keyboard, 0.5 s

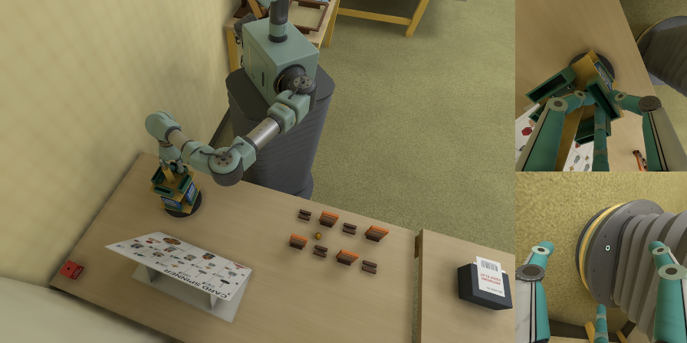R 21 1414 1234, 32 87 -38, -3 -39 -92, 142, tips 0 -82 147, 71 41 147, -71 41 147. L -329 888 586, -3 100 -5, 34 5 94, 20, tips 0 21 146, 13 -10 145, -14 -10 144. Base. Camera 1820, -1 85 53, 100 1 0

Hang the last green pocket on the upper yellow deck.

L> z21 thumb 0 13 3 index 15 -9 4 middle -15 -9 5
